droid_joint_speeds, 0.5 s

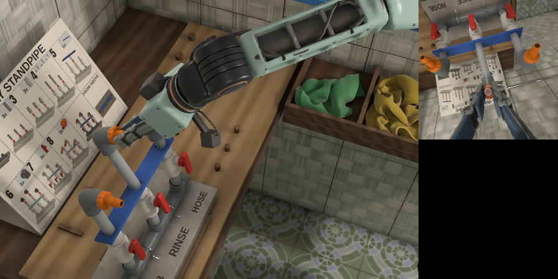R joints -15 50 52 64 -67 56 -126, 653 452 381, 59 20 -79, -31 95 1, 16. Torso joints 409. Base. Camera 137 853 1156, 40 -48 -78, -77 -63 0

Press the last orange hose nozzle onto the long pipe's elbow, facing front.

[0.08, -0.40, -0.17, 0.81, -0.51, -0.41, 0.87, 1.00, 0.000, 0.000, 0.000, 0.000]
